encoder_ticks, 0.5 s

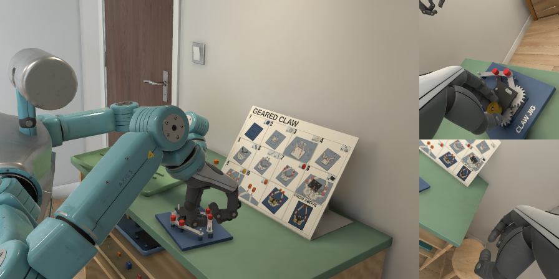R joints 139 83 -81 114 95 -90 23, 491 -392 208, 0 0 -100, 99 15 0, 8, tips 18 30 107, 18 63 108, 6 43 74. L joints 113 24 -87 81 117 -67 -43, 570 12 56, 0 0 -100, 12 99 0, 15, tips 15 -31 124, 24 -62 125, 6 -62 125. Torso joints 109. Base. Camera 272 -1008 574, 30 90 -30, 95 -30 5
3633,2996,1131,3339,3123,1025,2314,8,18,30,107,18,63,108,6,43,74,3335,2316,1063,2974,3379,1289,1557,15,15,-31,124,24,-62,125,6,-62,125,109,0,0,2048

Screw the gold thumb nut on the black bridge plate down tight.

3632,2996,1130,3341,3123,1026,2315,8,18,30,107,18,63,108,6,43,74,3313,2088,1117,2580,3448,887,977,1,17,-49,118,22,-52,122,5,-54,121,110,0,0,2048
